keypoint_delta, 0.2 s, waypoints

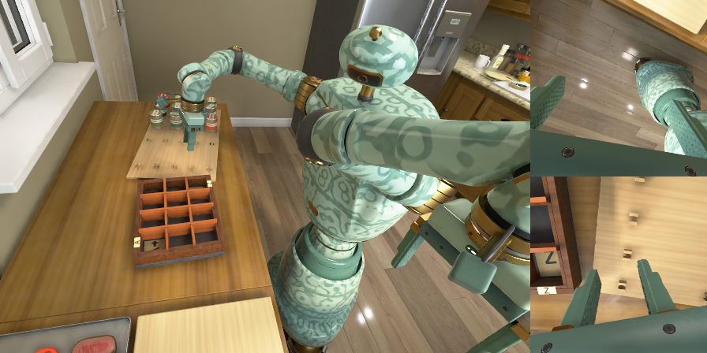R -183 524 778, -11 99 -5, -44 0 90, 41. L 254 311 175, 0 100 0, -40 0 91, 110. Base. Camera 649, 8 63 77, 99 -13 0

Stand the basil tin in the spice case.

R505501558504499487487499505 L500500500500500500500500500 B500500500
